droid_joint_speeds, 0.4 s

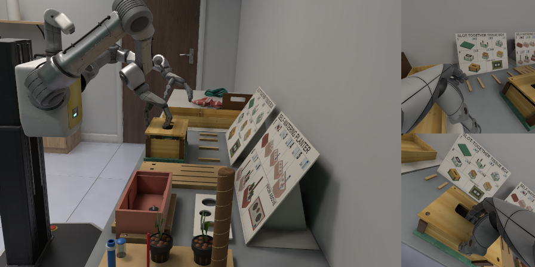R joints 130 37 -109 124 -101 64 -58, 461 -13 127, 0 0 -100, 99 -11 0, 53, tips 12 13 134, 25 82 135, 7 82 135, -11 83 131. L joints 52 98 -57 109 -55 35 -165, 553 301 176, -6 -58 -81, -99 12 -1, 104, tips 8 13 132, 25 -114 134, 7 -114 134, -11 -116 130. Torso joints 571. Base. Camera 492 -1413 539, 11 95 -30, 99 -9 5

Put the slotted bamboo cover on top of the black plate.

[-0.04, -0.03, -0.01, 0.01, -0.05, 0.00, 0.05, 0.63, 0.000, 0.000, 0.000, 0.000, 0.000, 0.000, 0.000, 0.000, 0.000, 0.000, 0.000, 0.000, 0.00, 0.00, 0.00, 0.00, 0.00, 0.00, 0.00, 0.00, 0.000, 0.000, 0.000, 0.000, 0.000, 0.000, 0.000, 0.000, 0.000, 0.000, 0.000, 0.000, 0.000, 0.000, 0.000, 0.000]
